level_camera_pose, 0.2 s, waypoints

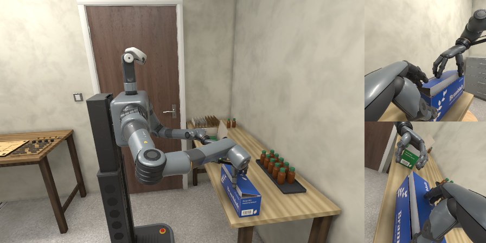R 245 556 768, 4 100 9, 40 -10 91, 96, tips 18 -10 123, 29 103 124, 6 103 125, -18 103 121. L 184 545 943, 8 68 -73, -86 41 29, 56, tips 17 -10 124, 27 -83 125, 6 -83 124, -16 -83 121. Base. Camera 1535, -1 32 95, 100 3 0
R561639442504600509540490591096t500500500i500500500m500500500r500500500 L546636486508568427414541529056t500500500i500500500m500500500r500500500 B500500500

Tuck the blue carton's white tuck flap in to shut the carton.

R560639442504600509546490588096t499501501i500499500m500501499r500499500
